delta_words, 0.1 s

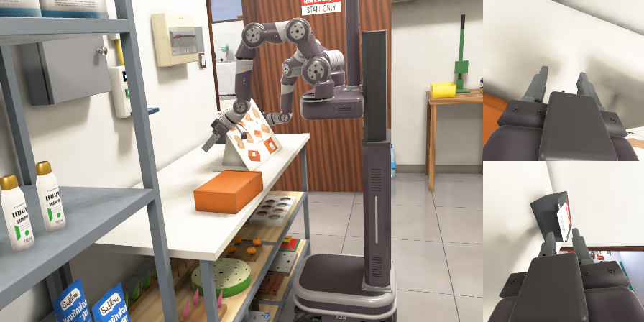R -4 466 2430, -93 21 30, -20 -98 7, 32. L -177 409 1760, -70 71 12, 17 1 99, 56. Base. Camera 1339, -2 27 96, 100 9 0

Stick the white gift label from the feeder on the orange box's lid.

R left 5 down 2 away 2 tipaway 0 L right 0
